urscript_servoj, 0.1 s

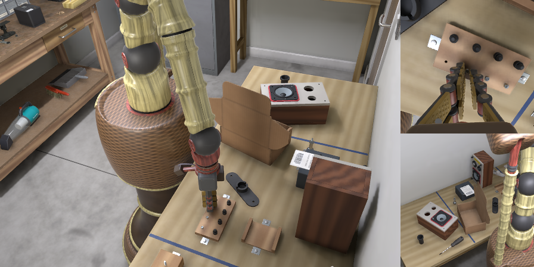R joints 38 12 40 106 0 22 -62, 384 -272 36, -1 0 -100, 42 -91 0, 7. Torso joints 286. Base. Camera 692 -876 935, -35 66 -66, 91 41 -7
servoj([0.6559, 0.2090, 0.6965, 1.8460, -0.0069, 0.3918, -1.0827])
rq_move(241)
set_torso([0.286])
set_base([0.000, 0.000, 0.0000])

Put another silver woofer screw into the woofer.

servoj([0.6551, 0.2004, 0.6930, 1.8509, -0.0072, 0.3982, -1.0815])
rq_move(255)
